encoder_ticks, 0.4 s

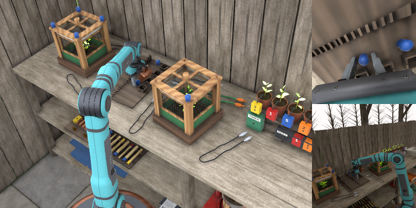R joints -28 8 99 0 73 123, 646 315 878, 0 0 -100, 100 -8 0, 40. Base. Camera -481 -971 2298, 51 52 -69, 66 -75 -9
1725,2135,3180,2047,2875,3444,40,0,0,2048

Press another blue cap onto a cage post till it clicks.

1725,2136,3180,2047,2875,3445,6,0,0,2048
